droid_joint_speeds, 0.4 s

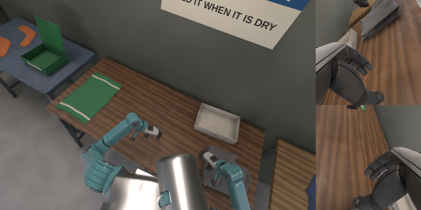R joints 14 37 -16 136 47 -84 -3, 372 -174 192, 8 1 -100, 68 73 6, 50, tips 15 15 124, 21 79 125, 4 79 126. L joints 21 34 -18 120 63 -84 -30, 399 166 172, 7 -3 -100, -37 93 -5, 50, tips 15 -15 124, 21 -79 125, 4 -79 126. Torso joints 397. Base. Camera -40 51 1166, 56 14 -81, 38 -92 10

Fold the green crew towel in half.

[0.00, 0.00, 0.00, 0.00, 0.00, 0.00, 0.00, 0.48, 0.000, 0.000, 0.000, 0.000, 0.000, 0.000, 0.000, 0.000, 0.000, 0.00, 0.00, 0.00, 0.00, 0.00, 0.00, 0.00, 0.48, 0.000, 0.000, 0.000, 0.000, 0.000, 0.000, 0.000, 0.000, 0.000, 0.000, 0.026, 0.311, -0.039]
